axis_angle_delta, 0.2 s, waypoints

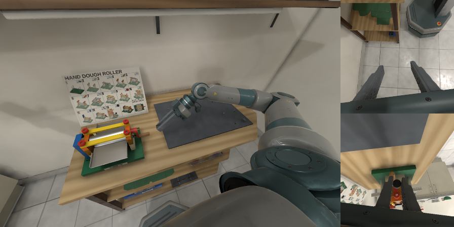R 470 -163 105, 8 77 -64, -93 29 23, 21. L 471 690 192, 0 -38 -92, -100 -1 1, 70. Base. Head -28 44. Camera 126 -37 551, 63 -34 -70, -47 -88 0

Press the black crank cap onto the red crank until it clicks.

right position: 1.8 6.3 0.9; rotation: 0.15 -0.90 0.41 15.6; gripper: 0.0
left position: 0.0 -0.1 0.0; rotation: 0.77 -0.63 -0.11 0.2
base: 0.0 0.1 0.0
head: 0.1 0.0
